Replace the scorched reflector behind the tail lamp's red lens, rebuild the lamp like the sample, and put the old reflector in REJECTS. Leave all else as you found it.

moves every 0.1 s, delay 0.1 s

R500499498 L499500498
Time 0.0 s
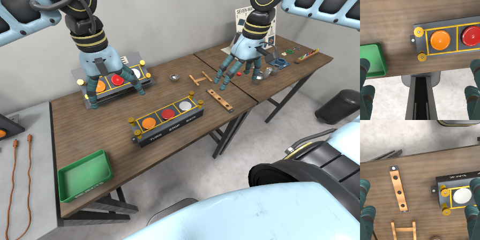C554 R542569346500600500408500460112t519434631i519566631m481566631r481434631e597520293 L448565325500600500592500540112t519566631i519434631m481434631r481566631e401522265

B500498502
B501491507
L500499499 B502482513
B502473520
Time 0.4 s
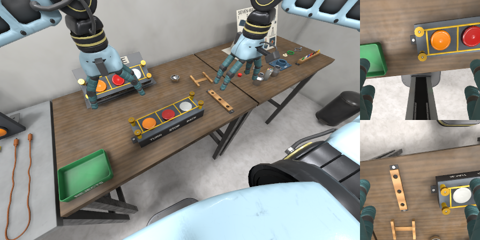C553 R542569346500600500408500460112t519434631i519566631m481566631r481434631e598520294 L448566325500600500592500540112t519566631i519434631m481434631r481566631e403522266

R503501501 B503465526
B505458531
B506452536
B506447540
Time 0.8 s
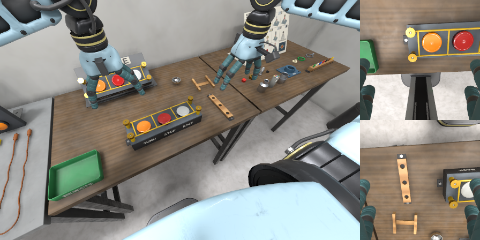C554 R542569346500600500408500460112t519434631i519566631m481566631r481434631e597520294 L448565325500600500592500540112t519566631i519434631m481434631r481566631e402522266

B506443542
B507441544
B507441545
B507442544
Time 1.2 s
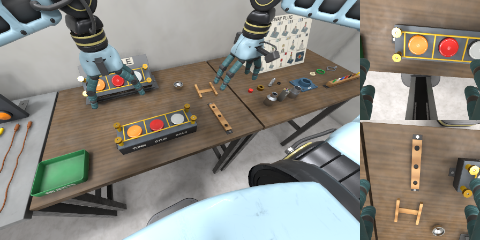C554 R541569346500600500408500460112t519434631i519566631m481566631r481434631e596520294 L448565325500600500592500540112t519566631i519434631m481434631r481566631e401522265

B506443542
B506446540
B506451537
B505457533
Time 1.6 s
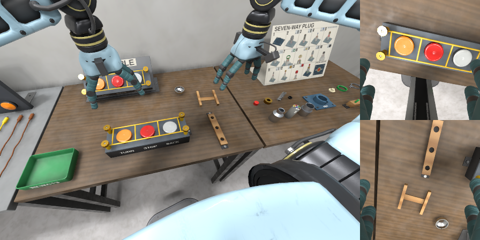C554 R541569346500600500408500460112t519434631i519566631m481566631r481434631e596520293 L448565325499600500592501540112t519566631i519434631m481434631r481566631e401522265

L498500498 B504463528
B503471522
B502480515
B501488509
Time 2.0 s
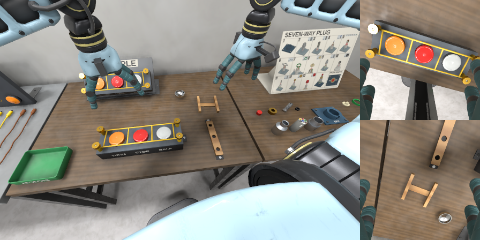C554 R541569346500600499408500460112t519434631i519566631m481566631r481434631e595519292 L448565324499600500592501540112t519566631i519434631m481434631r481566631e399522264

hold
hold
hold
hold
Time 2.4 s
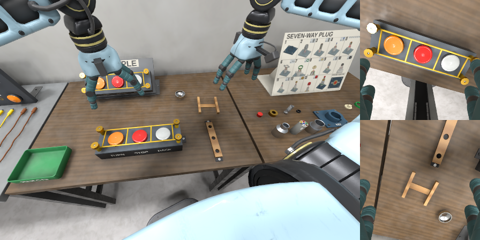C554 R541569346500600500408500460112t519434631i519566631m481566631r481434631e597520294 L448565324500600500592500540112t519566631i519434631m481434631r481566631e401522265

hold
hold
R501500498500501500500
R503500498500504501500
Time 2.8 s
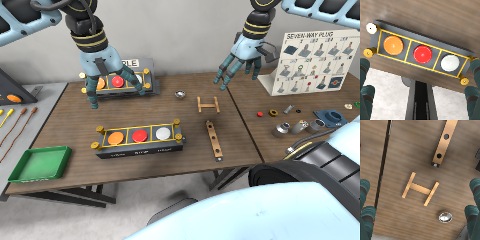C554 R542569346500600500408500460112t519434631i519566631m481566631r481434631e596520293 L448565325500600500592500540112t519566631i519434631m481434631r481566631e401522265

R508502498500510502500
R514505497499516503500e511512493
R519510496498523504500e514518491
R520515495497528505500e516524490
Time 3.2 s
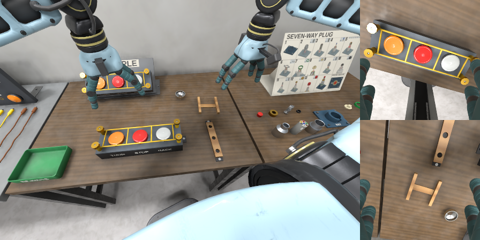C554 R545570346497600499404497471112t519434631i519566631m481566631r481434631e599523292 L448566325500600500592500540112t519566631i519434631m481434631r481566631e402522265

R516520493495532507500e516532492
R508525492493534507500e514538496
R497528491491534508500e510544502
R485531489490533507500e505547509
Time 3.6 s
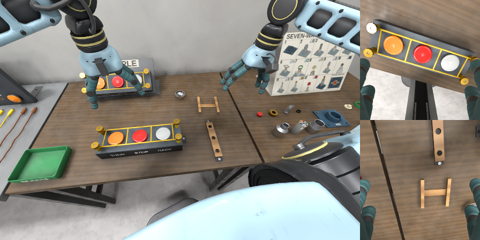C554 R549578344487599495401488512112t519434631i519566631m481566631r481434631e605536289 L448565325500600500592500540112t519566631i519434631m481434631r481566631e401522265

R471530488489530506500
R458527487489527503500e489548525 Le501501501
R448522486490523501500e481542533
R441515486492520498500e473533538
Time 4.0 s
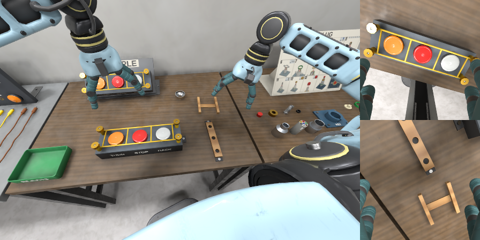C554 R538588341479597489411486544112t519434631i519566631m481566631r481434631e603551295 L448565325500600500592500540112t519566631i519434631m481434631r481566631e401522265

R439509485495516494500e466521542
R441504484498514492500e465510540
R447500484502512490500e463498538
R455497485505511489500e465491533
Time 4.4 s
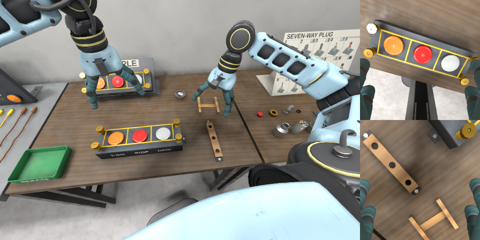C554 R519590336485598488419495559112t519434631i519566631m481566631r481434631e593556308 L448565324500600500592500540112t519566631i519434631m481434631r481566631e401522265

R464495487507510489500e467486528
R473495490508509490500e472483522
R480495492508507491500e477485517
R486496494506505493500e482488513
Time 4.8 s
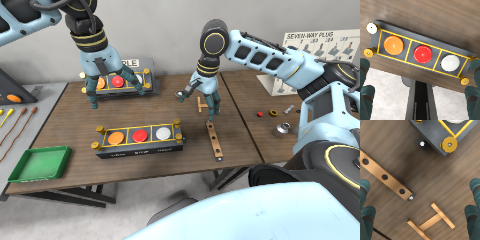C554 R509589334496600496425500567112t519434631i519566631m481566631r481434631e583551316 L448565324500600500592500540112t519566631i519434631m481434631r481566631e402522265

R492497496504503496500e488493507
Re494496504
hold
hold
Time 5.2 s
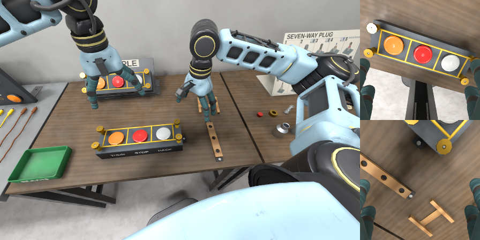C554 R508589333500600500427500569112t519434631i519566631m481566631r481434631e581549318 L448566324500600500592500540112t519566631i519434631m481434631r481566631e402522265

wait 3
R499499498
R499499497
hold
R499499498
hold
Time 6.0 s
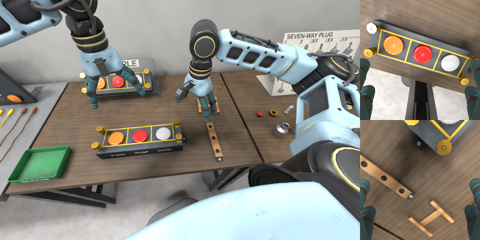C554 R507588333500600500427500568112t519434631i519566631m481566631r481434631e581549318 L448566324500600500592500540112t519566631i519434631m481434631r481566631e402522265

hold
R495499497500508500500t500508500i500492500m500492500r500508500 L485500496500509500500t500492500i500508500m500508500r500492500
R490500495500516500500t500512500i500488500m500488500r500512500 L470501494500519500500t500488500i500512500m500512500r500488500
R483502492500527500500t500511500i500489500m500489500r500511500 L452506491500531500500t500489500i500512500m500512500r500488500
R478504490501535500500t500511499i500489499m500489499r500511499 L440512490500540500500t500489500i500511500m500511500r500489500
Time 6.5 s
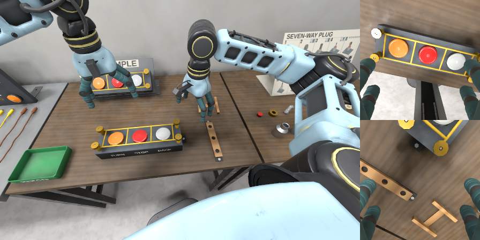C554 R505589332500600500438500578095t519445631i519556632m481556632r481444632e578549319 L441566323500600500597500524095t519555631i519444631m481444631r481556631e396524262

R476508489501541500500t500511500i500489500m500489500r500511500 L436522489500545500500t500489500i500511500m500511500r500489500
R477512490500544500500t500511500i500489500m500489500r500511500e481503509 L438532489500547500500t500489500i500511500m500511500r500489500
R480517491500546500500t500512500i500488500m500488500r500512500e483502508 L446543490500548500500t500489500i500511500m500511500r500489500
R484521492500546500500t500512500i500489500m500489500r500511500 L454553492500549500500t500489500i500511500m500511500r500489500e475528479
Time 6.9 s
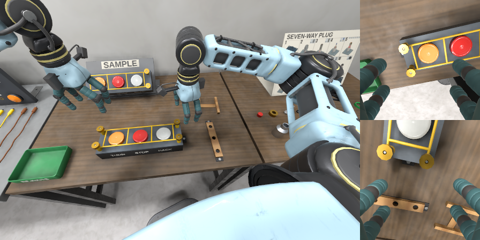C554 R499591330500600500474500596072t519457631i519545631m481545631r481455631e574550322 L424573321500600500598500480073t519544631i519455631m481455631r481545631e388529256

R489523494500544500500t500512500i500489500m500489500r500511500 L466561493500548500500t500489500i500511500m500511500r500489500
R493523496500541500500t500512500i500488500m500488500r500512500 L476564495500547500500t500488500i500511500m500511500r500489500
R496521497500534500500t500505500i500488500m500488500r500512500 L486557496501540500500t500493500i500512500m500512500r500488500
R499516498500527500500t500505500i500495500m500495500r500505500 L493546497501532500500t500494500i500505500m500505500r500495500
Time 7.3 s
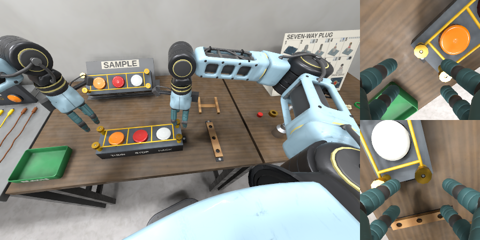C554 R495600328501600500526500597042t519472631i519530632m481530632r481470632e570552323 L412595320501600500571499430044t519529631i519469632m481469632r481531632e380541250

R500510499501517501500t500501500i500498500m500498500r500502500 L498529498501520501500i500506500m500506500r500494500
Rt500506499i500494499m500494499r500506499 L500515498500511501500t500496499i500505499m500505499r500495499
Rt500501500i500498500m500498500r500502500 Lt500492498i500512497m500512497r500488497
Rt500506499i500491498m500491498r500509498 Lt500499500i500501500m500501500r500499500
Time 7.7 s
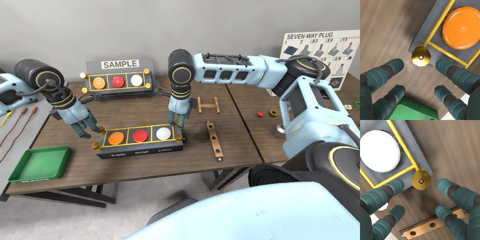C554 R494602328500600500540500592033t519476631i519525631m481525631r481475631e571553323 L412602319500600500558500418031t519523631i519476631m481476631r481524631e379544250

Rt500499500i500499500m500499500r500501500
Ri500501500m500501500r500499500 Li500496501m500496501r500504501
Lt500502500
hold
hold
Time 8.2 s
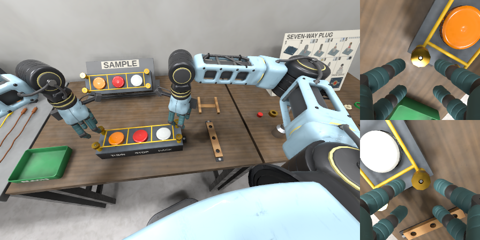C554 R495602328500600501540499592033t519475631i519525631m481525631r481475631e571553323 L412602319500600500557500418034t519525631i519475631m481475631r481525631e379544250

R501499499 L500498498
hold
hold
R501500499 L501499499
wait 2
R499502496499522500500 L500502503501523500500
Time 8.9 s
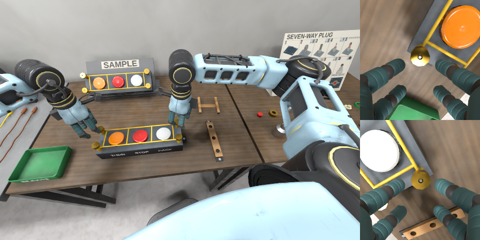C554 R495602328500600501540499592034t519475631i519525631m481525631r481475631e571553323 L412602319500600500557500418034t519525631i519475631m481475631r481525631e379544250

R498504493499545500500 L499504507501546499500
R495506491499563500500 L499506510501564499500
R493506492500566500500 L499507511500568500500
R494508494500550500500 L500509508500551500500
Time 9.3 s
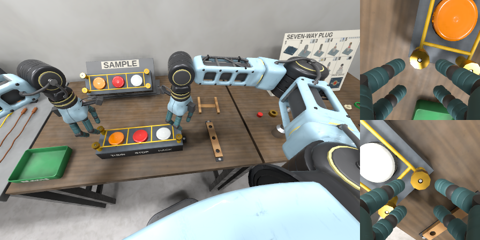C554 R494604326500600500577500564034t519475631i519525631m481525631r481475631e570555323 L411604322501600500513500401034t519525631i519475631m481475631r481525631e380545252

R497509496 L501510504500530500500
R499509498 L501509501
R500507498500504500500 L501506499
hold
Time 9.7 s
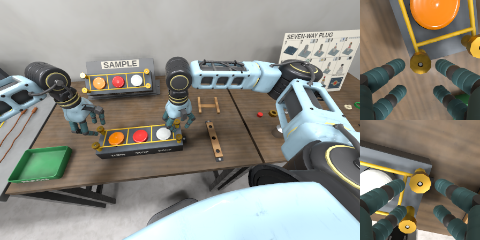C554 R493607325500600500594500535034t519475631i519525631m481525631r481475631e569556323 L412607323501600500478500402034t519525631i519475631m481475631r481525631e381547253

Rt500505500i500494500m500494500r500506500 Lt500494500i500506500m500506500r500494500
R500501499t500501500i500498500m500498500r500502500 L500501499t500499499i500503499m500503499r500497499
Rt500505499i500491498m500491498r500509498 L500501499t500494499i500510498m500510498r500491498
Rt500504500i500495500m500495500r500505500 Lt500496500i500505500m500505500r500495500
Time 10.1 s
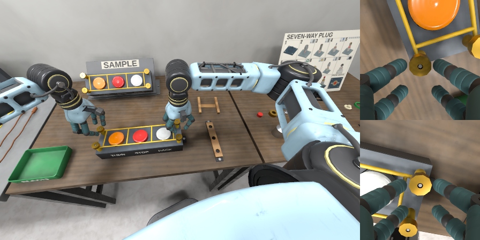C554 R492608325500600500594500534028t519478631i519522631m481522631r481478631e569556324 L411607323501600500478500402028t519522630i519478631m481478631r481522631e381547253

Lt500497501
Rt500503501i500502501m500497501r500503501 Lt500502501i500498501m500503501r500497501
R500500499t500501500i500497499m500499500r500501500 Lt500498499i500504499m500502499r500498499
Rt500505498i500489496m500492497r500508497 Lt500493498i500512496m500509497r500491497
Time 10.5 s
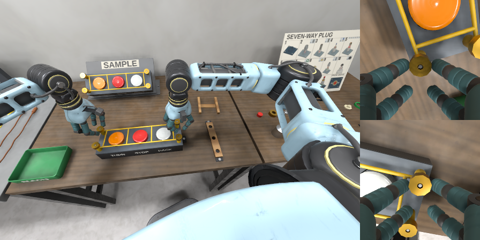C554 R492608325500600500594500535023t519481631i519520631m481516631r481484631e569556324 L411607323501600500478500402025t519521631i519480631m481484631r481516631e381547253

Rt500510496i500481493m500485494r500515494 Lt500488496i500519493m500515494r500485494
R501500499500496500500t500511496i500480492m500484493r500516493 L500500498500496500500t500488495i500520492m500515493r500485493e500496499
R504499501500475500500t500512495i500479492m500487494r500513494 L500499494500475500500t500486496i500520492m500512495r500488495
R507499504500451500500m500492496r500508496e506497498 L501499491500451500500t500487496i500521492
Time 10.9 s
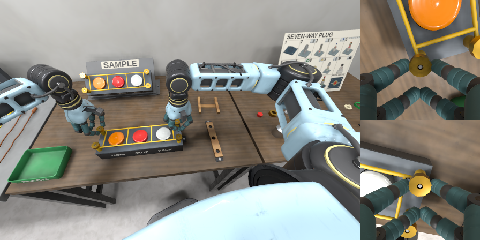C554 R493608325500600499591500541019t519483630i519518631m481506627r481494627e569556323 L411607323501600500485500401020t518518630i519482631m481494627r481506627e381546252

R508499507500433500500t500512496e508495498 L502499488500432500500r500492497
R508499509500424500500e507496498 L504499487500424500500
R506499510500420500500e504496499 L507499488499420500500
R503499511500419500500e501497500 L509499490499419500500
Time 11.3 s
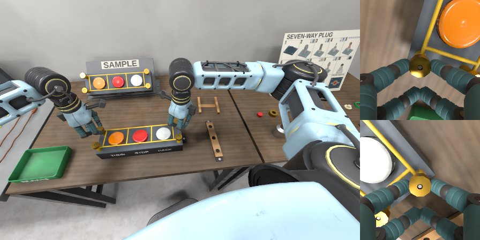C554 R495608328500600499536500593019t519483630i519518631m481506627r481494627e571555323 L412607320500600500559500419019t518518630i519482631m481494627r481506627e379545250

R500499511500419500500e499497501 L511499492499419500500
R497499511500419501500e495497502 L512499494500419500500
R494499510500418501500 L513500497500418500500
R492499509500418501500 L513500500500418499500
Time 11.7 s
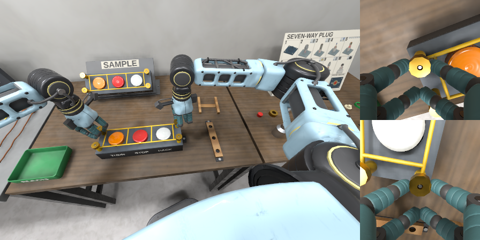C554 R495607332500600500450501587019t519483630i519518631m481506627r481494627e571554323 L416607318500600500600500495019t518518630i519482631m481494627r481506627e380545250

R490499506500418500500 L512499503500418499500
R488499504500418500500 L511499505500419499500
R487499501500418500500e485499505 L510499507500419500500
R487499498500418500500e488498504 L508499509500419500500
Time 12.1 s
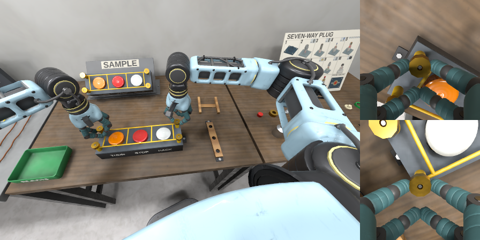C554 R492607335500600500401500515019t519483630i519518631m481506627r481494627e567554324 L419607319500600500566500575019t518518630i519482631m481494627r481506627e381545253

R488499495500418500500e488497504 L505499511500419500500
R489499492500419500500e487497504 L502499512500418499500
R490499490500419500500e490499503 L500500511500418500500e508497509
R492499488500419500500e493500502 L497499511500418500500
